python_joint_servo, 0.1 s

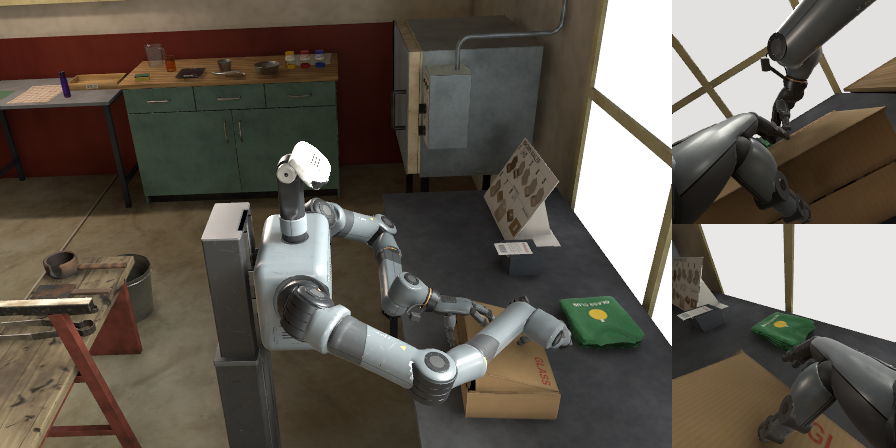R joints 64 42 -64 80 89 -41 36, 679 4 117, -25 54 -80, 94 33 -7, 94, tips 18 -5 123, 29 104 124, 6 107 125, -18 107 121. L joints 44 47 -76 130 -12 -81 97, 501 0 135, 43 -16 -89, -90 1 -43, 96, tips 17 9 122, 29 -105 124, 6 -107 124, -18 -107 121. Torso joints 634. Base. Camera 191 -1305 1210, -3 87 -48, 100 1 -4
right.servo_j([1.125, 0.729, -1.123, 1.395, 1.545, -0.708, 0.637])
right.gripper.move(0.094)
right.move_thumb(0.018, -0.005, 0.123)
right.move_index(0.029, 0.104, 0.124)
right.move_middle(0.006, 0.107, 0.125)
right.move_ring(-0.018, 0.107, 0.121)
left.servo_j([0.763, 0.823, -1.335, 2.262, -0.206, -1.409, 1.697])
left.gripper.move(0.096)
left.move_thumb(0.017, 0.009, 0.122)
left.move_index(0.029, -0.105, 0.124)
left.move_middle(0.006, -0.107, 0.124)
left.move_ring(-0.018, -0.107, 0.121)
torso.move(0.634)
base.move(0.000, 0.000, 0.000)

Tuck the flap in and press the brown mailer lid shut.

right.servo_j([1.121, 0.731, -1.125, 1.400, 1.537, -0.700, 0.641])
right.gripper.move(0.096)
right.move_thumb(0.018, -0.007, 0.122)
right.move_index(0.029, 0.106, 0.124)
right.move_middle(0.006, 0.107, 0.124)
left.servo_j([0.780, 0.825, -1.323, 2.312, -0.122, -1.489, 1.636])
left.move_thumb(0.017, 0.013, 0.122)
left.move_index(0.029, -0.106, 0.123)
left.move_middle(0.006, -0.108, 0.124)
left.move_ring(-0.018, -0.106, 0.122)
